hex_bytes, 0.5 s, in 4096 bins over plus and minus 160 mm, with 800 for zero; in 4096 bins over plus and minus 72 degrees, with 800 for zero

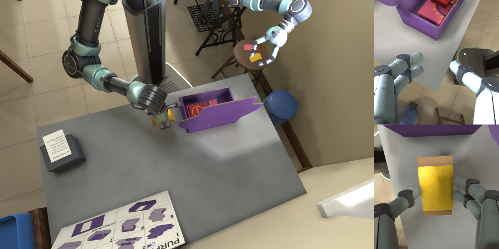R -17 782 306, 12 98 15, 31 11 -95, 47, tips 0 -33 145, 12 32 146, -12 32 146. L 397 718 581, -48 75 -46, -69 0 72, 40, tips 0 29 146, 12 -28 146, -12 -28 146. Base. Camera 895, 10 94 33, 99 -11 0

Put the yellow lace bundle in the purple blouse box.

E7476387E7428E2828BD88008008008008008008008008007FB7FF7FE800800800AEA800800800800800800800800800800800800
